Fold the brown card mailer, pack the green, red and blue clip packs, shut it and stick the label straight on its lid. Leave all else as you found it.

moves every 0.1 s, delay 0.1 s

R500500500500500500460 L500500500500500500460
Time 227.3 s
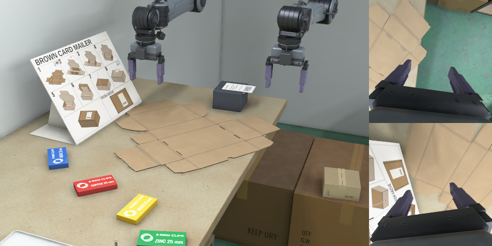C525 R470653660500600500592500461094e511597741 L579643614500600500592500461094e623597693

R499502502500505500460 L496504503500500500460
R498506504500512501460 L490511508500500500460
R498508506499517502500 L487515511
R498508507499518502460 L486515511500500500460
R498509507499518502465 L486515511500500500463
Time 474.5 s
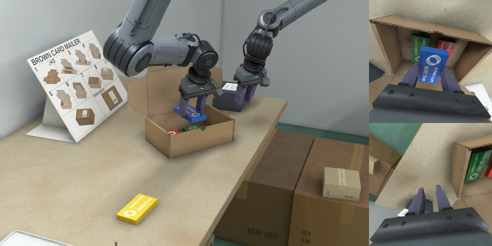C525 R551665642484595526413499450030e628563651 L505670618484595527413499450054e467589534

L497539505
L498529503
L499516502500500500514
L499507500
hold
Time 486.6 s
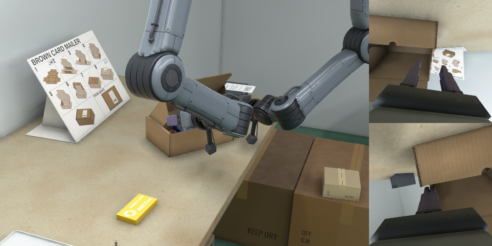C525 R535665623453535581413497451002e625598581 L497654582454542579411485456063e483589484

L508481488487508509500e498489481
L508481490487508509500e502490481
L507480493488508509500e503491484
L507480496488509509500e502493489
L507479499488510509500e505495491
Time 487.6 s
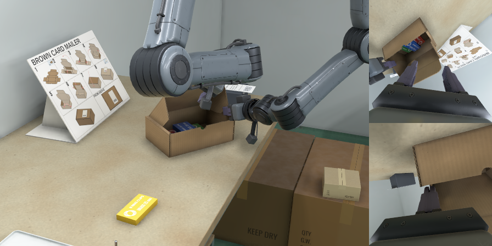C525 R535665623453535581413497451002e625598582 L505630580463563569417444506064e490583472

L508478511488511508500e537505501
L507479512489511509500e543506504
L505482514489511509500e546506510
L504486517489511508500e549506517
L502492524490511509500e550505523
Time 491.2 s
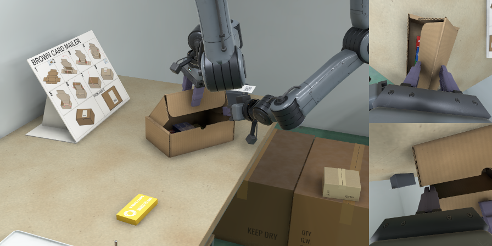C525 R535665623453535581413497451002e624598581 L506652613487596524452472583048e522598522

hold
R499499503501500500514
R500498501
R509492487
R519485473499501500528e522494480 L501503499501500500500
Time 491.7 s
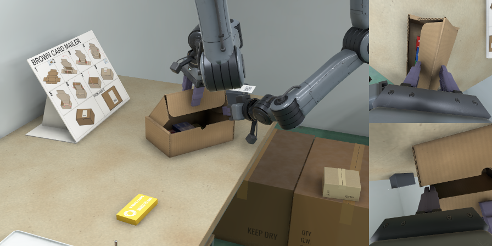C525 R536664622454535582413498451007e626598581 L506652613487596524452473583047e521598522

R526482480495500497500e537490490 L502509496506500504500
R529479499491499494500 L503515493512500508500
R529477511489499492500 L504517494515500509500
R528477510488498492500 L504517494516500509500
R527477510487498492500 L504517494515500509500
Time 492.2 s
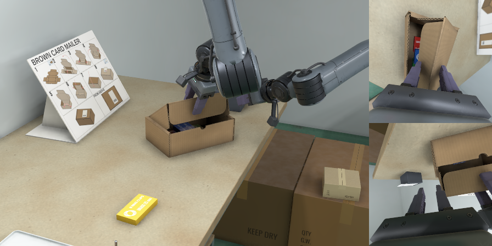C525 R551652619457554573413498450030e648590584 L508659611475586543457450575047e528595503

R526479510489499492500 L504515495513500507533
R516487506494500495500 L503508498508500504500
R505496501 L501503498
R500500500500500500500
hold
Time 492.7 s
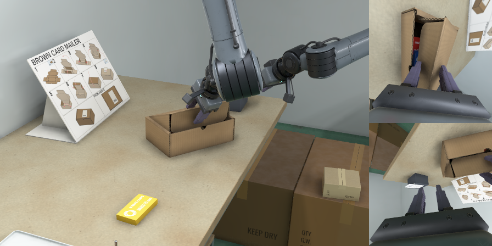C525 R559646621461564566414499449030e657585589 L509663609469579554461438568060e527593497

L500500501
hold
hold
L501501499499500499500
L505507492496500497500
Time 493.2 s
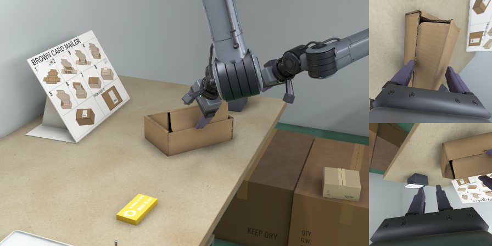C525 R559646621461564566414499449030e657585589 L509663609470579553460439568080e527593497

L510513484493500496500
L509517485492500496500
L507521489493500496500
L504521493494500496500
L502518496495500497500e503501507
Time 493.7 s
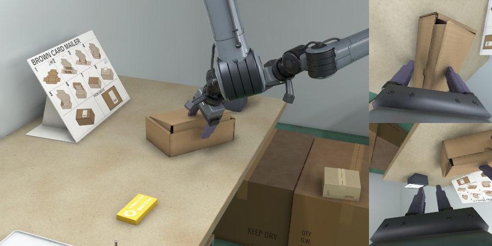C525 R559646622461564566414500449030e656585589 L513672603475587543456450575081e528593498

L500510498
L500503499
L500501499
hold
hold
R503497508505494499506 L501483498
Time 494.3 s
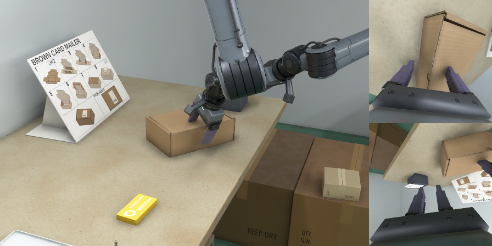C525 R559646622461564566414499449030e657585589 L513675603476588541456452576080e529593499

R505495515509490498500 L502468496
R504496512506493498500 L503475499e482503494
R501499504 Le459510500
L497499500e450511504
Le450508507
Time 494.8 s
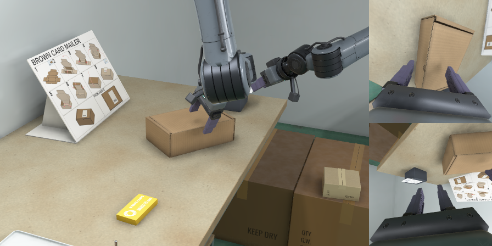C525 R560645626456560567419506441036e660582594 L513665602476588541456452576080e520595497

Le451506510
Le453503513
Le455500516
Le457498517
Le460496519
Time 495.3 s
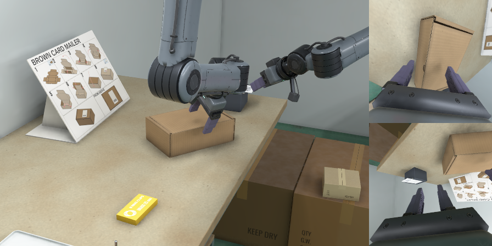C525 R560645626456560567419506441036e660582594 L513665602476588541456452576080e489597506

Le462494520
Le465493520
Le468491520
Le471490520
Le474489519
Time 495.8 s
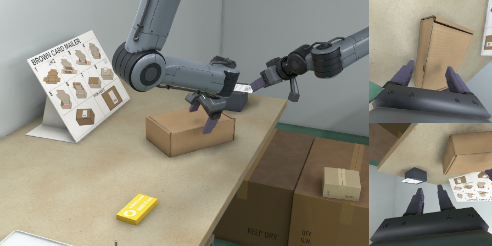C525 R560645626456560567419506442036e660582594 L513665602476588541456452576080e471593519

Le476489518
Le478489518
Le481489517
Le483488516
Le485489515
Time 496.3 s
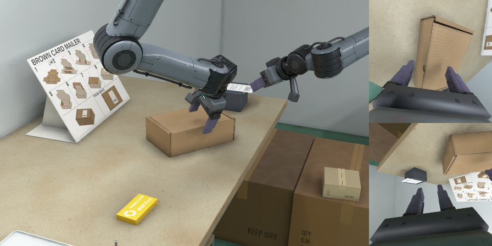C525 R560645626456560567419506442036e660582594 L513665602476588541456452576080e460586530

Le487489514
Le489490514
R500500501501499500500 L500498500500499499460e491491511
R503497508505494499500 L500486502499495498460e496497498
R506495516509489498500 L499474504498491496460e501504485
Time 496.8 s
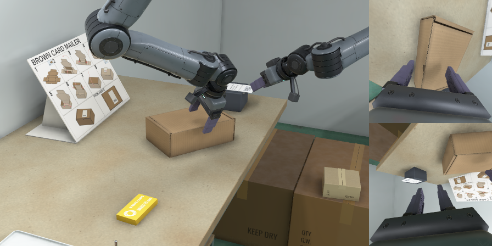C525 R560644627454558567422509439036e661581596 L513663602476588540453453575078e454581536

R507494520511487497500 L500475506499489495460e507510479
R506494520512487497500 L497480508499487496467e514513480
R507494518511487498500 L497485507499486496500
R507494519511487498500 L497487509499487495500
R507494519511487497500 L497488510499487495500
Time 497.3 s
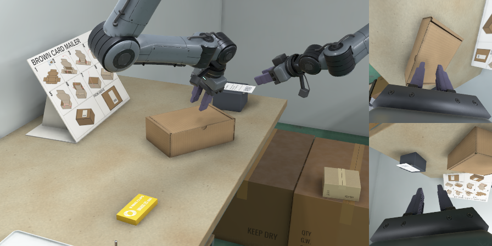C525 R565641638440546565440527425036e668571608 L512652607475591532432460562030e462588526

R507494518511486497500 L496489508499486496500
R507495518512486497500 L497489509499487496500
R507495519512487497500 L497490510499487496500
R506494518511487498500 L497490509499487496500
R506494519511487498500 L497490509499487496500
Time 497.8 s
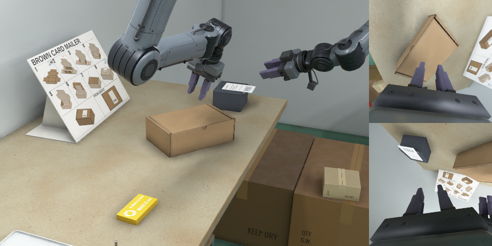C525 R568638648426536557462548421036e672560618 L510646611476594523415468543030e473593523

R507495518511487497500 L497491508499486496500
R507495517511487497500 L497491508499486496500
R507494517511487498500 L497490509499487496500
R507494518511487498500 L497490509499487495500
R507495518512487497500 L497490509499487495500
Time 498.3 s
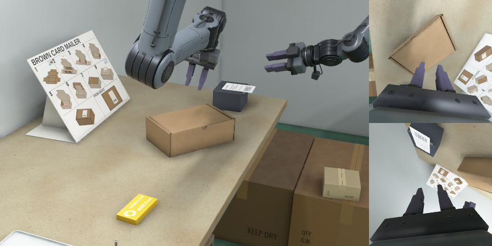C525 R572635657416530546482564425036e674553623 L509641616479596516406476522030e480596526

R507495517512487497500 L497490509499487496500
R507495517511487497500 L497489510499487496500
R508496517511487497500 L498490510499487496500
R508496517511487497500 L498490509499487496500
R508495517511487498500 L497490509499486496500e513501511
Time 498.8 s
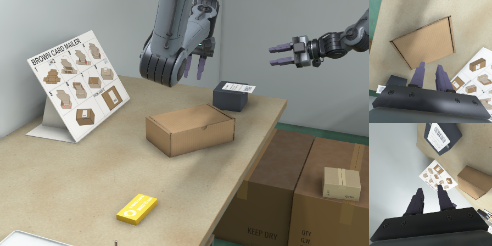C525 R577632667408527528506581442036e674546629 L507635621485598509401485495030e488597532

R508495517511487498500 L497490509499486495500e516501510
R508496517511487497500 L498490509499487495500e515500511
R507497517512487497500 L498490509499487496500e511499512
R507497517512487497500 L497490509499487496500
R508496517511487497500 L497490509499487496500
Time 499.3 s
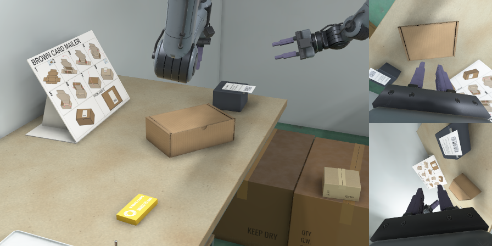C525 R582630677404528510523591465036e672543633 L506629626492600503405494470030e495597538

R509496517511487497500 L498490510499487495500
R509496517511487497500 L498489510499487495500
R508497516510488497500 L498490509499488496500
R504498510506493498500 L499494505499493498500
hold
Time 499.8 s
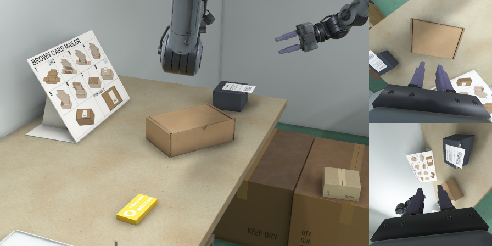C525 R586628685405532495533594488036e669542638 L505624631500600501413500450030e498595545

L500501499
R500500499500500500500 L500501499500500500500
R500500501
R500504500e499503502 L500504500e499504500
R500511500e499510502 L499511500e499511501
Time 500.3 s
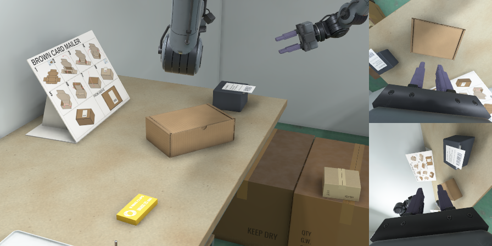C525 R586628685406532495533594488036e669542638 L505624631500600500413500450030e498596545

R500517500e500517500 L499517500e500518501
R500522499e499522500 L500522500e500521500
R500527500e497526500 L501527500e501521498
R500524500e498524500 L500525500e501520499
R500520499e500520500 L500520500e500520500
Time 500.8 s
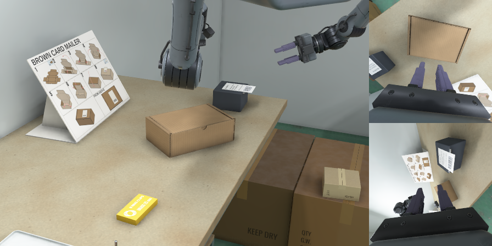C525 R586641685405532495533594488036e668554638 L505637631500600500413500450030e498607545

R501519501e501519500 L500518500e500520501
R500520501e500520500 L500519500e500520500
R500520500e500520500 L500520500e500520500
R500519500e500520500 L500519500e500520500
R500519500e500519500 L500519500e500520500
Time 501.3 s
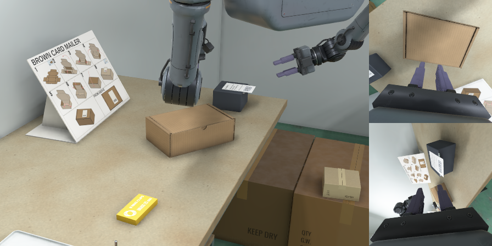C525 R586652685406532495533594488036e668565638 L505648631500600500413500450030e498618545

R500518500e501518500 L500518500e500520501
R500513500e503515500 L500513500e499519502
R500506500 L500506500e499511502
R500501500
hold
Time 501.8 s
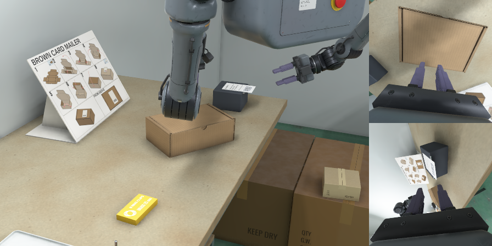C525 R586658685406532495533594488036e669571638 L505654631500600500413500450030e498626545

L500501500
hold
R499501500
R491509501501500503500
R481519503503500507500
R475524503503500510500
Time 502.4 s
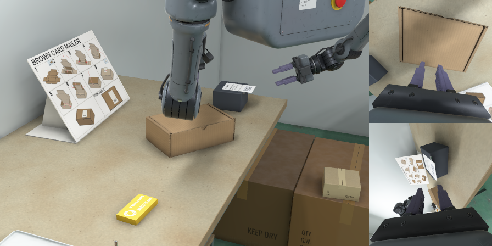C525 R584661686405529495530595489036e665578639 L505654631500600500413500450030e498626545

R474523503503500510500
R473519505503500507500
R471514508502500504500
R476508508501500502500
R485503505
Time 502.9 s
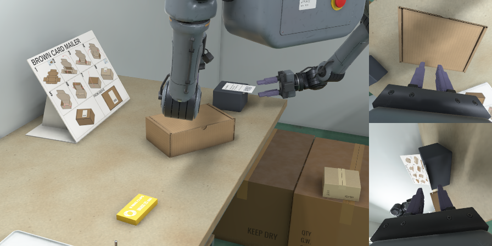C525 R570670688401517496517598494036e652593639 L505654631500600500413500450030e498626545

R493501503
hold
R500500500
R500500500500500500464
R501500500
hold
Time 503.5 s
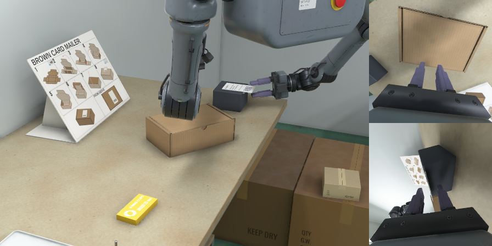C525 R566671690401516496516598494036e649595640 L505654631500600500413500450030e498626545

hold
hold
hold
hold
hold
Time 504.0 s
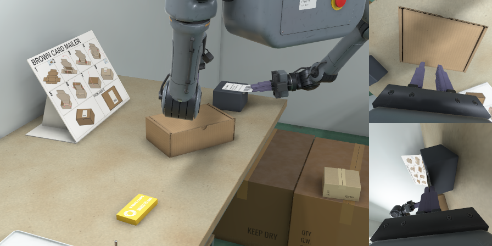C525 R566670690401515495515599495001e649595640 L505654631500600500413500450030e498625545

hold
R504484498 L502500500
R506464495499501498500 L503500501499499500500
R502461485500503499500
R491471475500506499500 L502500500
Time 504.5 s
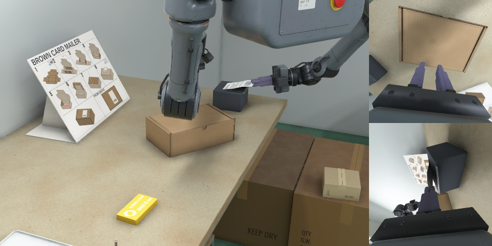C525 R567660688401515497516599494000e660585639 L506654632500600500414500449030e498625546

R479484465500508500500
R475495461500510500500
R474499461500510500500
R474500461500510500500
R474501461500510501500
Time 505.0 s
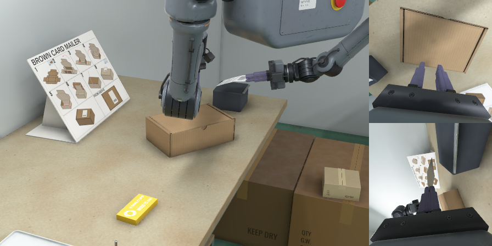C525 R555654669402516514515598492000e666583634 L506654631500600499414499449030e498625546

R474501461500510501500e495518491
R474500461500510500500
R474500461500510500500
R474501460499511500500
R475500460500511500500
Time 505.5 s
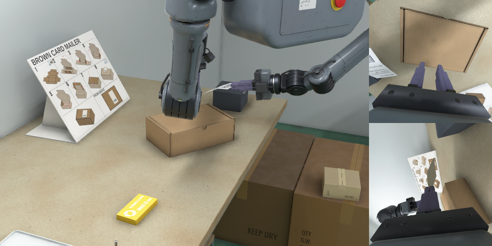C525 R541654649406516531513599489000e663593629 L506654631500600499414499449030e498625546

R475500460500510500500
R475501461500510500500
R474501461500510500500
R474500460500510500500e469534462
R475500460500510500500
